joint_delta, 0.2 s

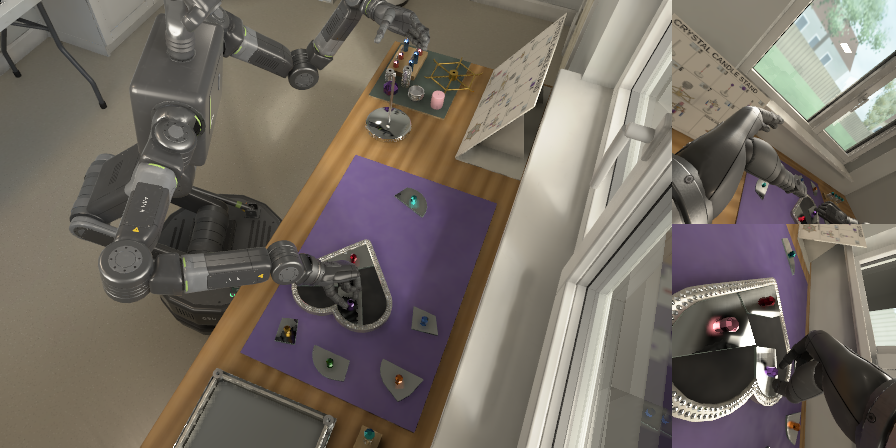R joints 75 95 -78 113 75 -30 -29, 481 -467 50, 38 -37 -85, 71 70 1, 9, tips 15 29 125, 15 62 126, 6 45 63, -10 43 56, -22 42 51. L joints 56 14 5 102 72 -74 59, 582 121 331, 0 -100 -5, -100 0 -5, 96, tips 15 12 123, 21 -106 124, 4 -106 125, -13 -107 122, -28 -104 102. Torso joints 171. Base. Camera 468 -1047 1193, -2 57 -82, 100 5 1

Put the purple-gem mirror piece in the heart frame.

R534531496506598478399516t501489500i499512500m500499506r500498506l500498505 L499500500500500500500500 B500500500
